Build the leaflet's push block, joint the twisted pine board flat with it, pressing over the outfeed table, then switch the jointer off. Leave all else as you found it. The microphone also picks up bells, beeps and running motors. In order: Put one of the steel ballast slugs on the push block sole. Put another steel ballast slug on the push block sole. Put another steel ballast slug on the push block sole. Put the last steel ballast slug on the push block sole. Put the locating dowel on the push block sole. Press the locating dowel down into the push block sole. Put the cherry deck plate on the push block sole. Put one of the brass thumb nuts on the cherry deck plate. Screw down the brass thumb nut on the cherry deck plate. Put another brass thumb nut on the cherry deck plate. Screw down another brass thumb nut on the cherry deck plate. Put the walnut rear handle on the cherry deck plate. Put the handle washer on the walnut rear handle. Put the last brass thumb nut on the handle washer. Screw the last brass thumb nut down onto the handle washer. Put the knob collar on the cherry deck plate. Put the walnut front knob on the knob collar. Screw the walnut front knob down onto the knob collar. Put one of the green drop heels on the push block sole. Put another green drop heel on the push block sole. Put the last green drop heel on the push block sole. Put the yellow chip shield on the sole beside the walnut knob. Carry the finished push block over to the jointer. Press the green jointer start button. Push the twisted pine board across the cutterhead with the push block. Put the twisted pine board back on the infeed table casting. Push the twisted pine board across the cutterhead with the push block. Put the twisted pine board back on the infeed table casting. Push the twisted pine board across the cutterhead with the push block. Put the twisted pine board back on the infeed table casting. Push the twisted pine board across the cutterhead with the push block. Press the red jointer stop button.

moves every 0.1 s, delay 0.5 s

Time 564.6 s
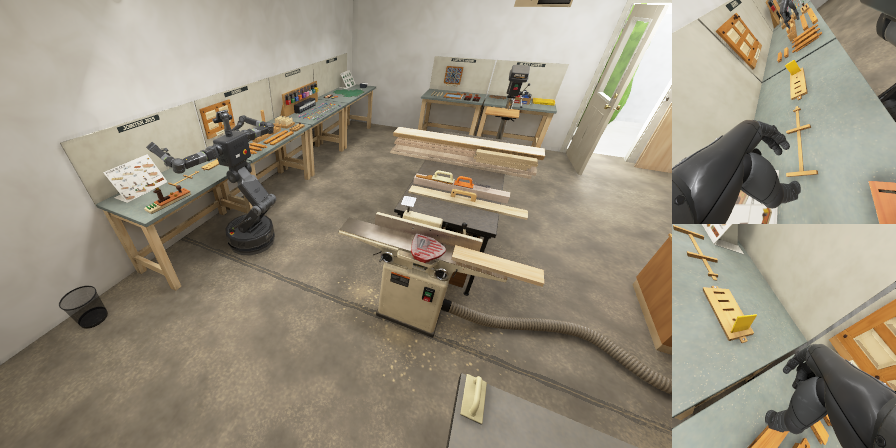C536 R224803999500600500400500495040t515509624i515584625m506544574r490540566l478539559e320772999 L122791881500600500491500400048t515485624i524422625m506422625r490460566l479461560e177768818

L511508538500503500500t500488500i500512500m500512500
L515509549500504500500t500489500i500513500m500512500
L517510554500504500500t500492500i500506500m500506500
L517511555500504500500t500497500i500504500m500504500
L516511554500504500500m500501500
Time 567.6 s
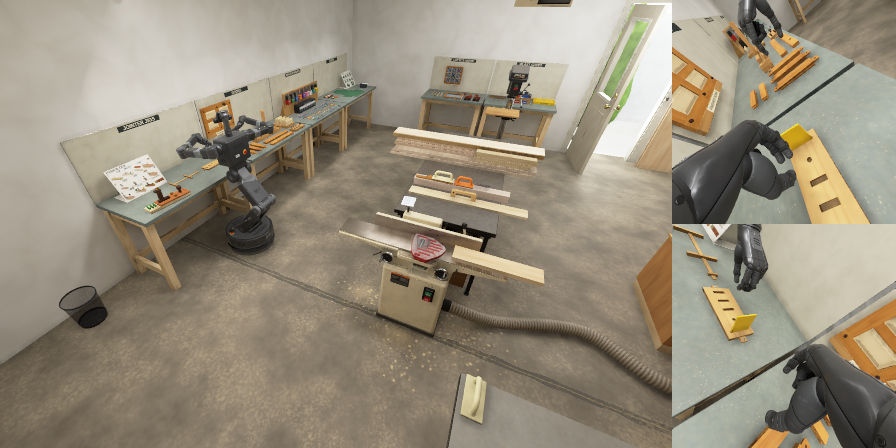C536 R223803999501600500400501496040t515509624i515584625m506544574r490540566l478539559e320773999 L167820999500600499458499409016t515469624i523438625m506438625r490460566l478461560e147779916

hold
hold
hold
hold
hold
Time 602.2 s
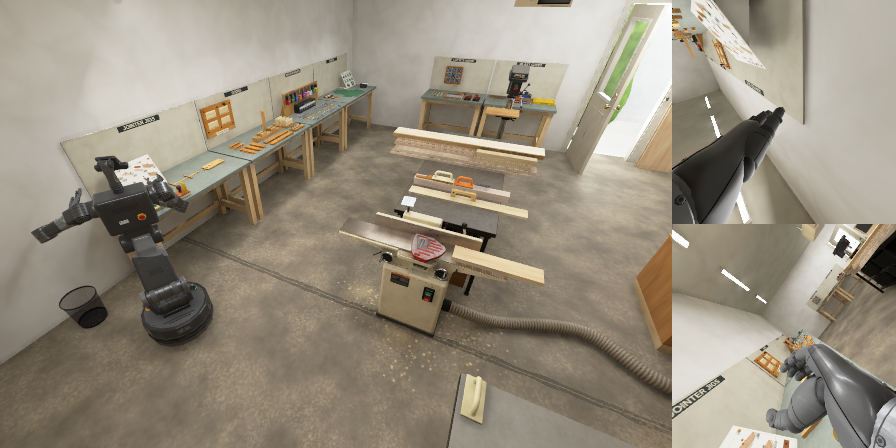C536 R119792815453486587588487546058t515511624i521583626m504583625r488584622l472586609e193819749 L001780734452414517485489402029t555396574i526357597m504347602r482355598l460378585e037791630

R504509490 L544519511495513515500
R502504496498502500500 L543521508496513515500
L543523506496514515500
L543522506495514514500
L536518505496511512500
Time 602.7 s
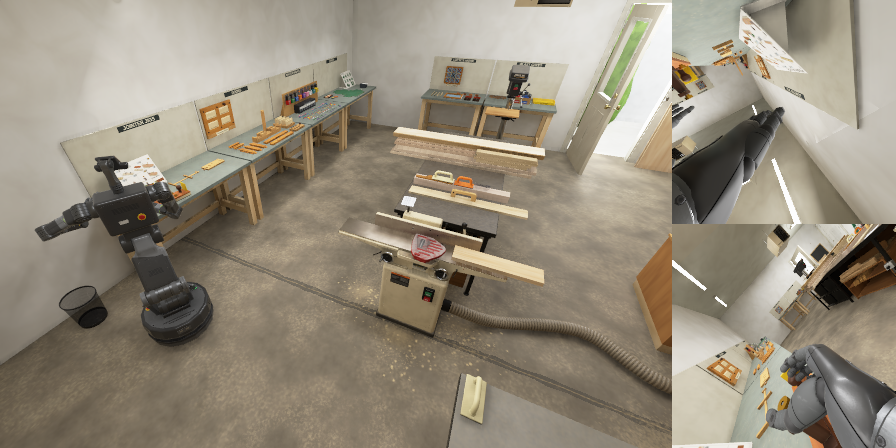C536 R123808802476503597597498524058t515511624i521583626m504583625r488584622l472586609e184825737 L024788743482407532469475408029t555396574i526357597m504347602r482355598l460378585e037792635

L528514503497508509500
L516507502499505505500
L507502500499502502500
L502499500
hold
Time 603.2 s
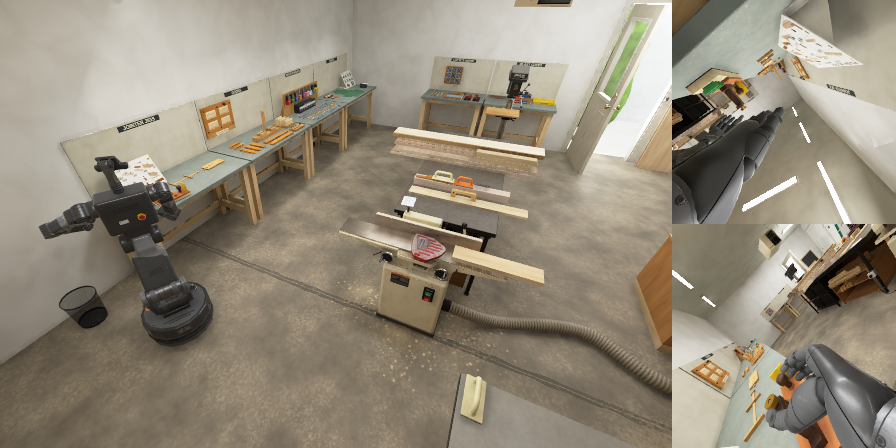C536 R124811800480507598598500520058t515511624i521583626m504583625r488584622l472586609e182826735 L046799748514409539456459420029t555396574i526357597m504347602r482355598l460378585e037793641

hold
hold
R502499500
R504498500 L503497499
hold
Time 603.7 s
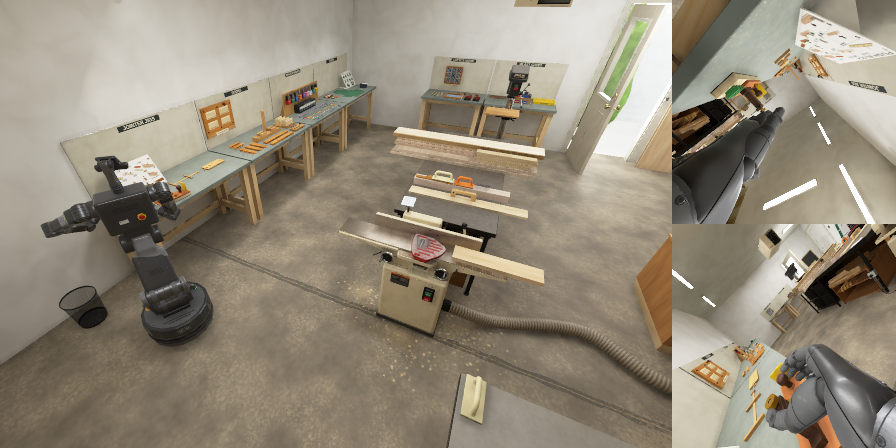C536 R124811800480507598598500520058t515511624i521583626m504583625r488584622l472586609e182826735 L054803749524412540454453425029t555396574i526357597m504347602r482355598l460378585e038793644

R504499499
hold
hold
R501499500 L502499500
R501500500
R500505502
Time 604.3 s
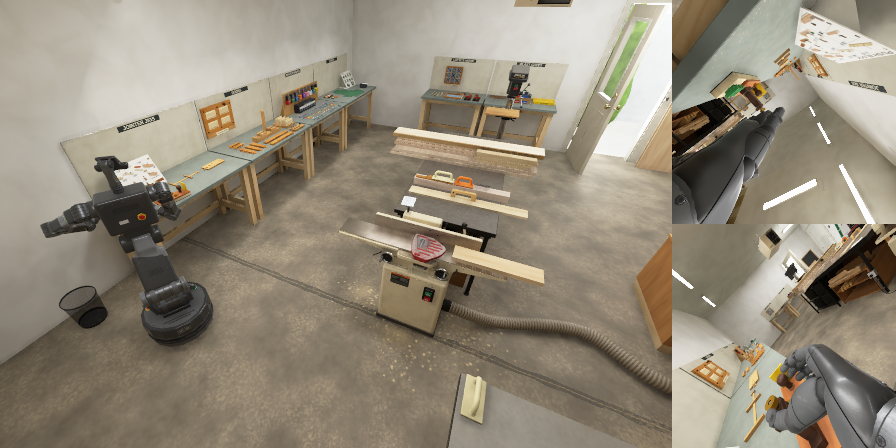C536 R124811800480507598598500520058t515511624i521583626m504583625r488584622l472586609e182826735 L054803748524412540454453425029t555396574i526357597m504347602r482355598l460378585e038793643

R498512505
R496520508500499501500
R495525511
R495526514
R495522518e493495505
R494515522
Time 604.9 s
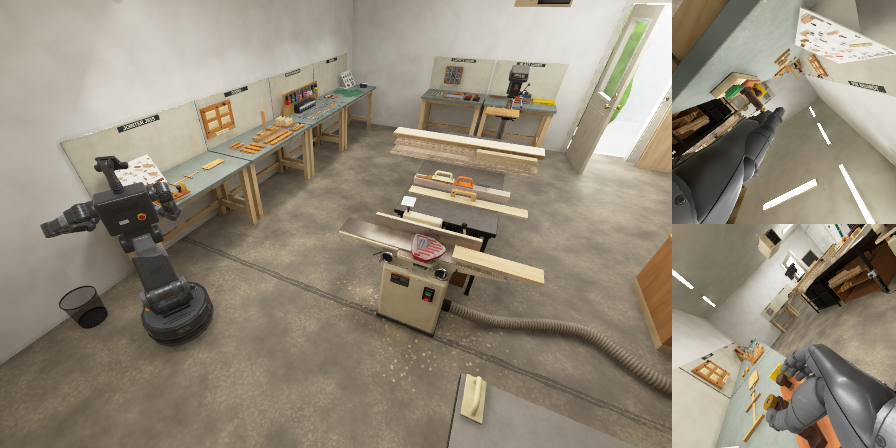C536 R124812800480507598598500520058t515511624i521583626m504583625r488584622l472586609e182826735 L054803748524412540454453425029t555396574i526357597m504347602r482355598l460378585e038793643

R494509526
R494506529t500501500
R495505529t500503500i500497500m500497500r500497500l500497500
R496503527t500509500i500492500m500491500r500491500l500491500
R496501523t500512500i500489500m500488500r500488500l500489500
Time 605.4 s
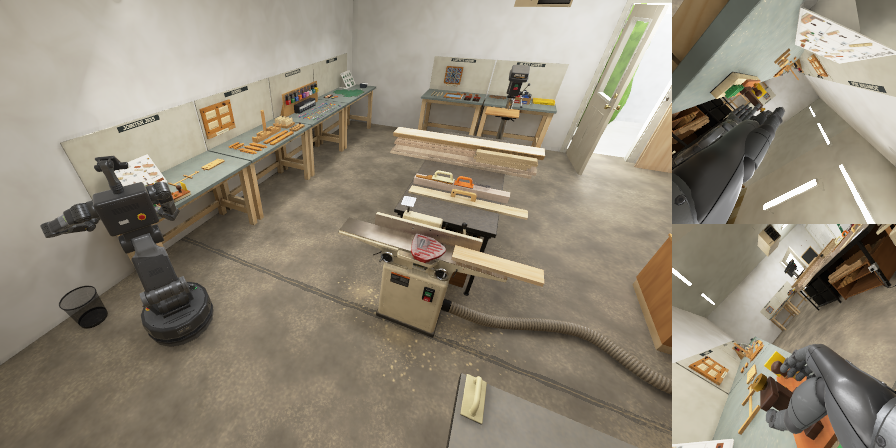C536 R121824807479507598598500521058t515510624i521583626m504583625r488584622l472586609e180825734 L054803748524412540454453425029t555396574i526357597m504347602r482355598l460378585e038793643

R497500517t500511500i500488500m500488500r500488500l500489500
R499499513t500497500i500487500m500488500r500487500l500489500
Ri500489500m500491500r500490500l500492500
Rt501494500l500502500
Ri500500499m500495500r500494499
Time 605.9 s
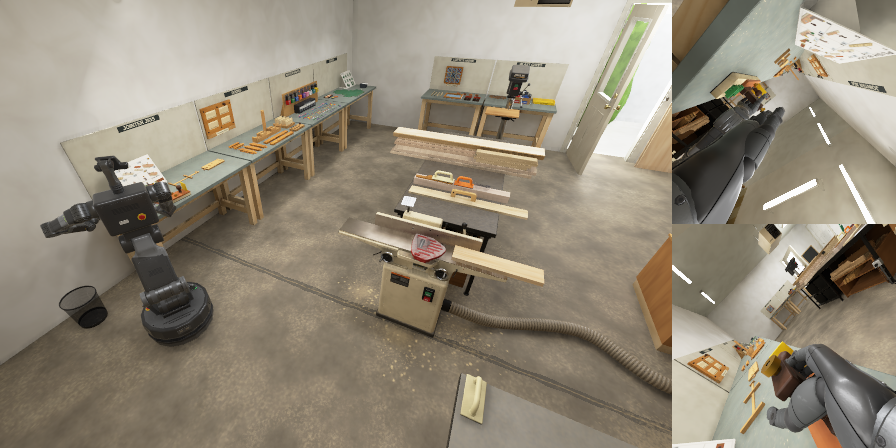C536 R118827822479507598598500521047t515515624i521578626m504577625r488578622l472579609e173820739 L054803749524412540454453425029t555396574i526357597m504347602r482355598l460378585e038793643

Rm500495500r500494500
Rm500495500r500494500
Rm500494500r500495500
Ri500501501m500495500r500494500
Rm500494500r500495500
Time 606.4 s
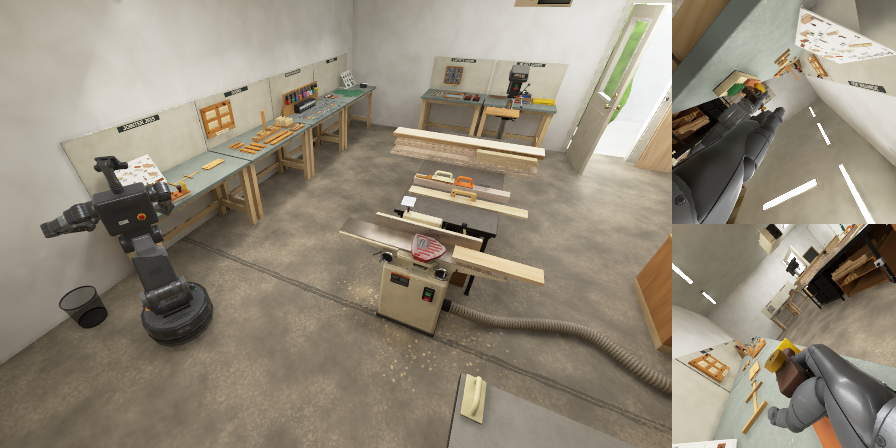C536 R116828825479506598598500521034t514513624i521563626m504563625r488562622l472570610e170817741 L054803748524412540454453425029t555396574i526357597m504347602r482355598l460378585e038793643

Rt501506500i501500500m500499499r500501500
Rt503530494i500487496m500494497r500501499l500499500
Rt506550482i499476490m501489493r500499499l500498500
Rt508554472i498472487m501486492r501493497l500497500
Rt506533480i499481490l500497500
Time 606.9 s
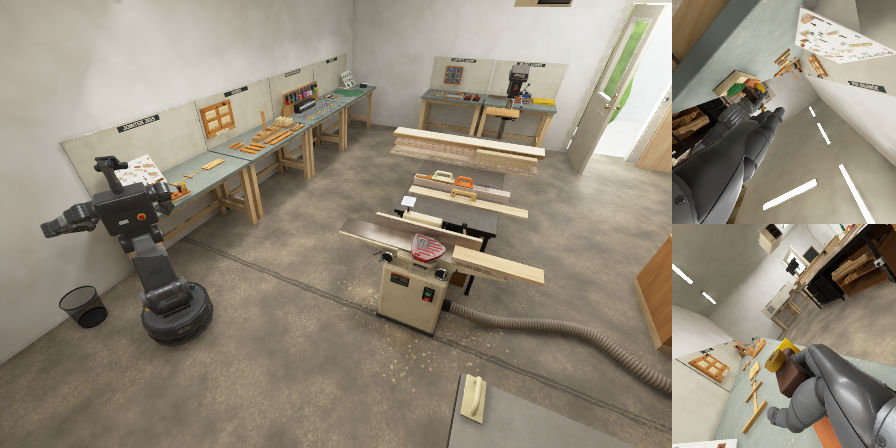C536 R116828825479506598598500521031t514513624i521565626m504554626r487554622l472573609e170817741 L054803748524412540454453425029t555396574i526357597m504347602r482355598l460378585e038793643

R502496501499499501500t505526484i498478489m500488495r501495498l500497500
Rt505524486i498475488l501496499
R501494501t505525485i499473487m501489496
R501489501t505528482i498472485m501490495l500497500
R501482501t506529481i498471485e505498506
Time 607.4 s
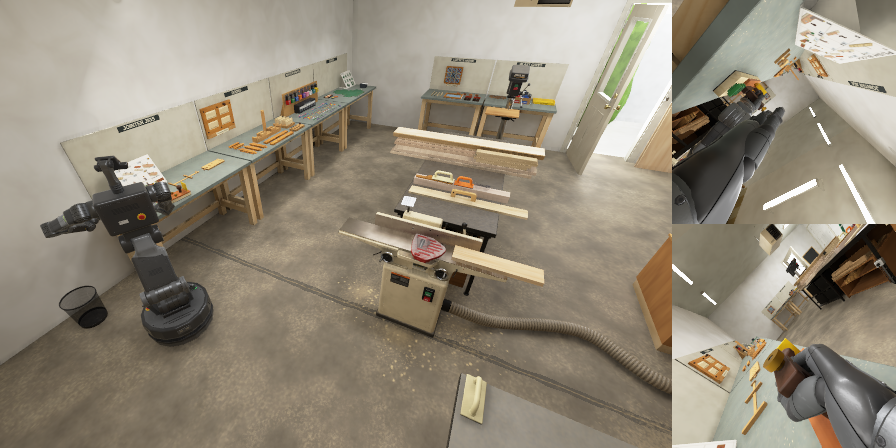C536 R117828825480506598598499520000t516549616i521554622m505545621r488550620l472571609e170817741 L054803749524412540454453425029t555396574i526357597m504347602r482355598l460378585e038793643

R500476500t506530480i498470484r500500501l500498500e505497507
R500472498i498470483r500499500l500497500e504497507
R500469497
R501472498r500498499l500498500
R501477499i498469482m501494496l500497500
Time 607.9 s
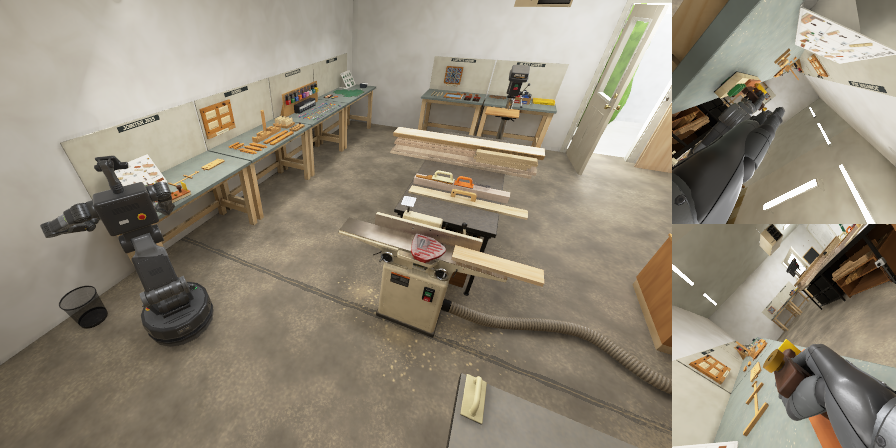C536 R117827826480505598598499520000t516548617i521553623m505541622r489547619l473566609e170817741 L054803749524412540454453425029t555396574i526357597m504347602r482355598l460378585e038793643

R501485499
hold
R501494499t506529481r500499500l500498500
R501495499499500497500
hold
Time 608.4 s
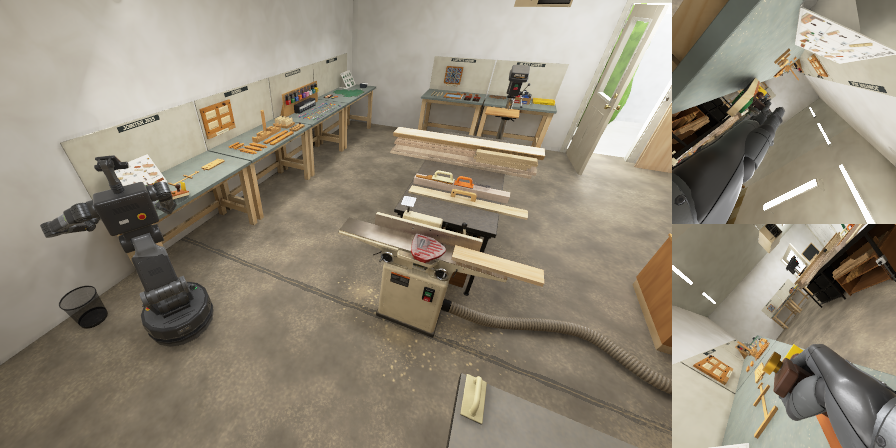C536 R117816826479506598598502521000t516548617i521553624m505539621r489546619l473563609e172817744 L054803749524412540454453425029t555396574i526357597m504347602r482355598l460378585e038792643

R501495499498500497500
Ri498468481r500499500l501498500
hold
R501496498499500497500
hold
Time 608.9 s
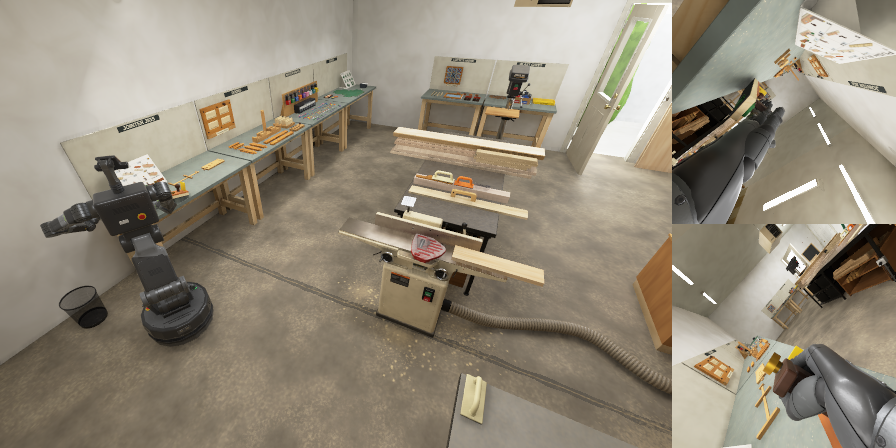C536 R117814826479506598598501521000t516548617i521553624m505539621r489544619l472560609e172816744 L054803749524412540454453425029t555396574i526357597m504347602r482355598l460378585e038792643

hold
Rt506530479i498472485m501493495r500499500l500497499
hold
R501494499
R501490498500500498500
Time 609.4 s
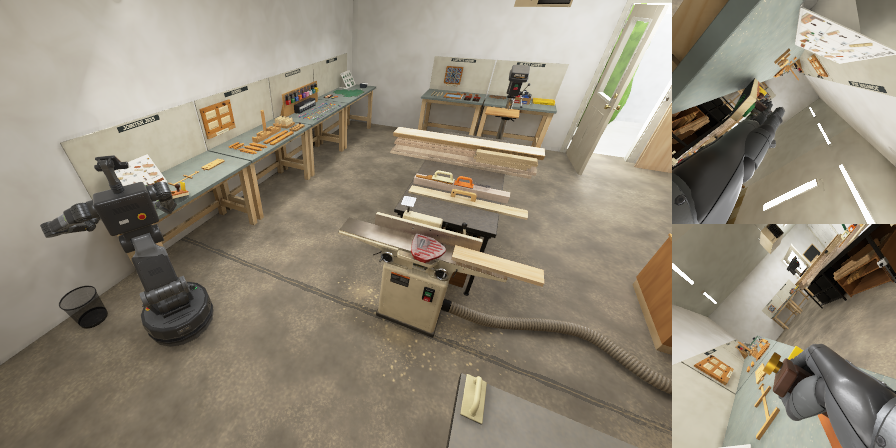C536 R117814826479506597598501522000t516548617i521553624m505539621r489543619l473559609e173816744 L054803749524412540454453425029t555396574i526357597m504347602r482355598l460378585e038792643

R501484498502500497500
R501476497506500497500
R501469497508500497500
R501464496510499497500e504495510
R500464494510498497500e505495510
R497467487509495498500e507498507
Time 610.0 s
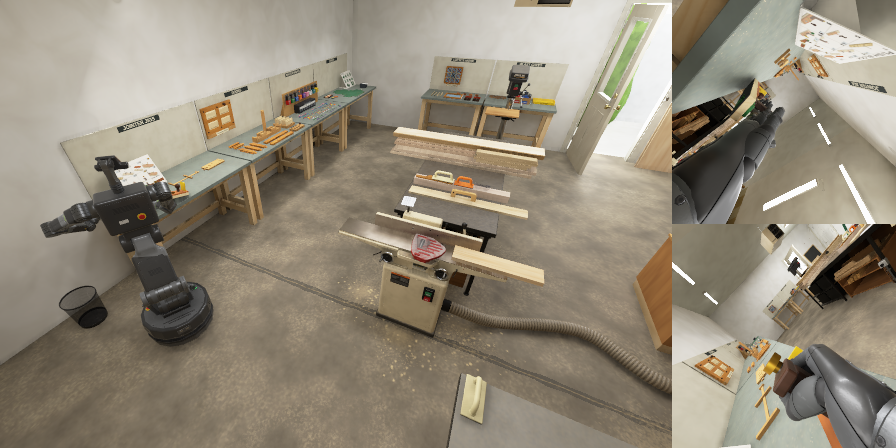C536 R117814826478505598598500522000t516549616i521553624m505538620r489543619l472557608e173816744 L054803749524412540454453425029t555396574i526357597m504347602r482355598l460378585e038792643

R492471479506492498500e507501502
R487478470502489498500e509505498
R483482463500487498500e508508495
R481485460499485499500e507508494
R480485460499484499500e506507494
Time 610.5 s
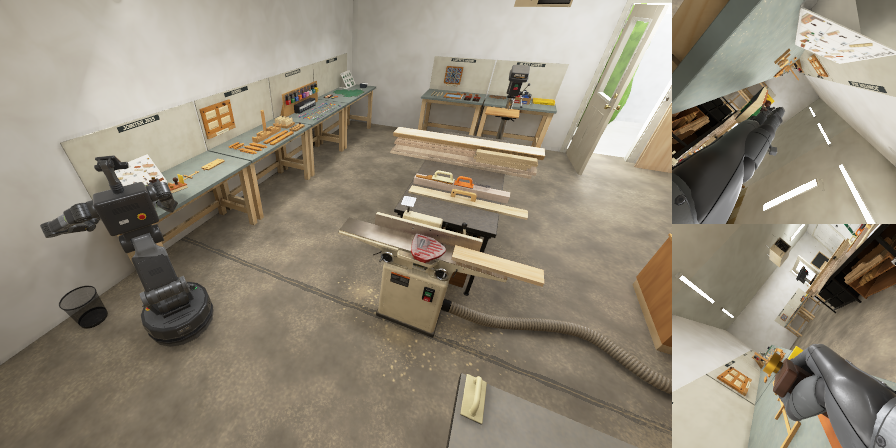C536 R117801825477490597597495522000t516549616i521553624m505537620r489543619l472557608e175815747 L054803749524412540454453425029t555396574i526357597m504347602r482355598l460378585e038793643

R480484460498484498500e505505495
R480484459498484497500e504505495
R481484459499484498500e503504495
R481485460499484498500e502504496 L503498500
R481485460499483498500e501503497 L507499506
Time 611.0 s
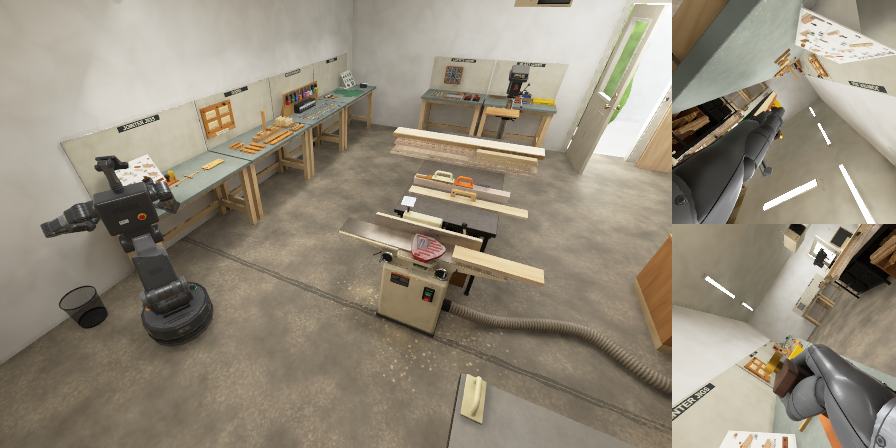C536 R109791810459483590591493540000t516549616i521553624m505537620r489542619l472556608e179818745 L054803749524412540454453425029t555396574i526357597m504347602r482355598l460378585e038793643

R481485460498483497500e500502497 L513499514
R481485461499483497500e499501497 L520500524
R481485461499483497500t506530481r500499500e497500498 L526500531
R482486462499484497500e497500498 L529501534
R483487466499485497500e496499499 L529501534
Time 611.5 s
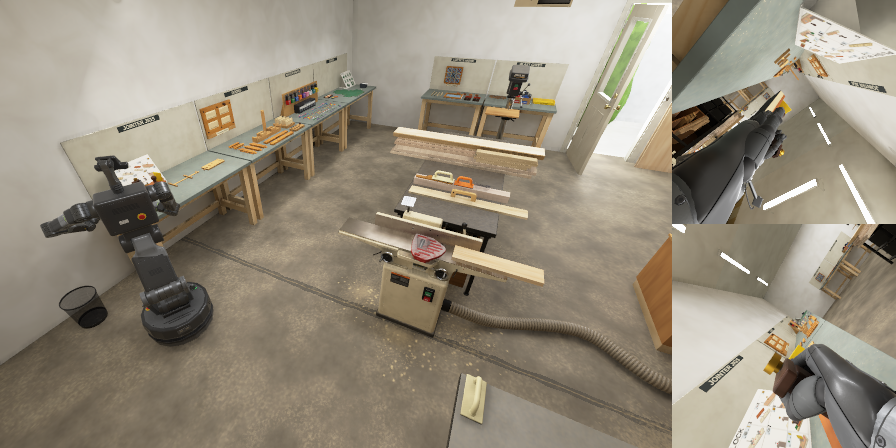C536 R097786790438483576578494562000t516549616i521553624m505537619r489542619l472556608e180821742 L054803749524412540454453425029t555396574i526357597m504347602r482355598l460378585e038792643

R487488473500488497500e497499500 L529501534
R492491482500492497500e499499502 L529501534
R498493492500495497500e501499503 L528500534
Re503499504 L527499534
R502495500 L525495533
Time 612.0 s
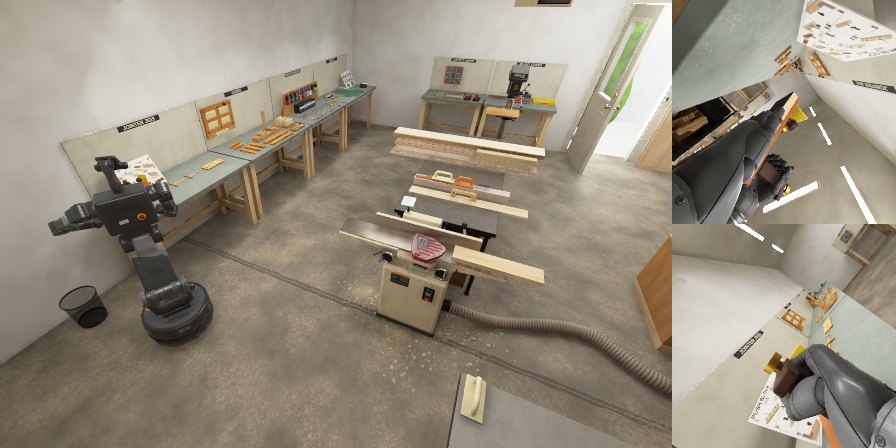C536 R087782772421483559561494579000t516549616i521553624m505537619r489542619l472556608e177822739 L063804759524412540454453425029t555396574i526357597m504347602r482355598l460378585e042796654

L521490529
L517487526
L513486521
L509485513
L505486505
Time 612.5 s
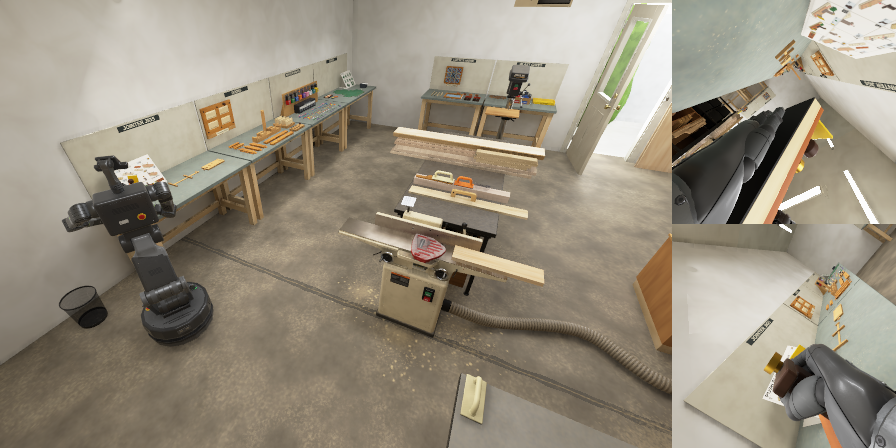C536 R081779762414483549550495586000t517548616i521553624m505536619r489542619l472556608e176822738 L076805776524412540454453425029t555396574i526357597m504347602r482355598l460378585e051801670

L503486501
L501485499
L501487499
L501489498i500501501
hold
